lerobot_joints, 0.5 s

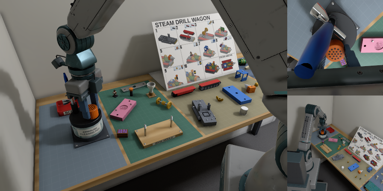R joints 12 32 1 101 -1 47 -12, 568 -96 899, 1 0 -100, 2 -100 0, 39. Torso joints 478. Base. Camera 233 294 1267, 32 -77 -55, -93 -36 -3
{"j1.pos": 11.6, "j2.pos": 31.9, "j3.pos": 1.0, "j4.pos": 100.7, "j5.pos": -0.5, "j6.pos": 47.1, "j7.pos": -11.6, "grip.pos": 35, "t1.pos": 478.2, "forward.pos": 0.0, "left.pos": 0.0, "turn_left.pos": 0.0}

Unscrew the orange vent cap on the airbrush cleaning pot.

{"j1.pos": 21.4, "j2.pos": 32.3, "j3.pos": 14.1, "j4.pos": 101.1, "j5.pos": -10.2, "j6.pos": 47.1, "j7.pos": -58.4, "grip.pos": 26, "t1.pos": 478.2, "forward.pos": 0.1, "left.pos": 0.0, "turn_left.pos": 0.0}
